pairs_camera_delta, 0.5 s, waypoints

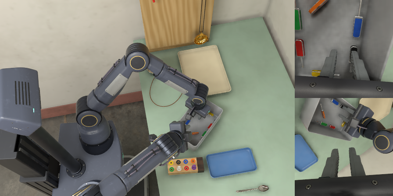R 160 129 1232, 45 -16 88, -13 -99 -11, 18. L 241 84 1507, 9 47 88, -78 -52 35, 24. Camera 2193, -9 -47 -88

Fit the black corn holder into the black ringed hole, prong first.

R: position x=+0 y=+1 z=+0 | L: position x=+7 y=+7 z=+2 rotation rx=+0.0 ry=+0.1 rz=-0.1
